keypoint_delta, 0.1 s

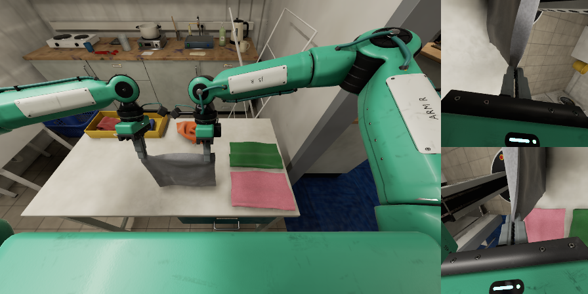R -43 404 275, 0 91 -42, 0 42 91, 3. L -265 409 290, 0 91 -42, 0 -42 -91, 4. Base. Head 0 52. Camera 1517, 0 79 62, 100 0 0

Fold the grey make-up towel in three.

R501512490500501503500498494 L500513492500502503500498494 B500500500 E500500
